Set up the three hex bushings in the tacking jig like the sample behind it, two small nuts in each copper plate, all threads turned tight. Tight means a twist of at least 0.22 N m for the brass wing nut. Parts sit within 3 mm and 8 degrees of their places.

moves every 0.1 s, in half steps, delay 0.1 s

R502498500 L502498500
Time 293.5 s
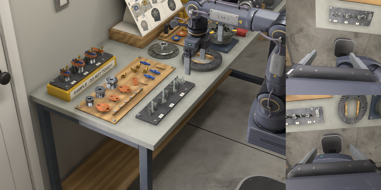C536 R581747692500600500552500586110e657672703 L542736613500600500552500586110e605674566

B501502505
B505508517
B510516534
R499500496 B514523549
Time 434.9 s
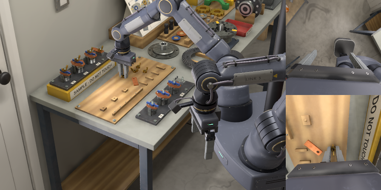C536 R470808707500600500413500549016e522700674 L538736506500600500478500597110e616674516

R503452496
R508426485500496500500
R517414468500492500500
R529424442500484500500
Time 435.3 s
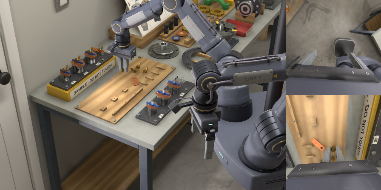C536 R471796705500600500412500547016e526696672 L538736506500600500478500597110e616674516

R540450421500476500500
R546474404498472500500
R549492400498470500500
R552500396500470500500
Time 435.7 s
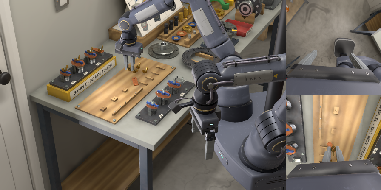C536 R480787687500600500405500531016e539684667 L538736506500600500478500597110e616674516

R552500396500470500500
R549500400500470498500
R550500396498468498500
R549500400498470500500
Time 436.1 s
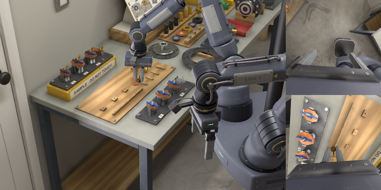C536 R490788665500600501400500508016e549678664 L538736506500600500478500597110e616674516

R551500398500470500500
R546502410500474500500
R538502423498478500500
R528504446498484500500
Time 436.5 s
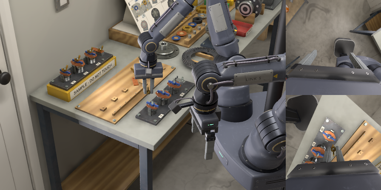C536 R500788644500600500401500487016e554675662 L538736506500600500478500597110e615674516

R519506468500490500500
R510508485
Re494498489
R502502500
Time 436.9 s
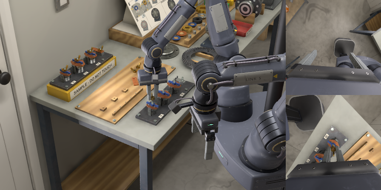C536 R503790637500600500402500481016e553675660 L538736506500600500478500597110e615674516

hold
hold
R500498500500498500500
hold
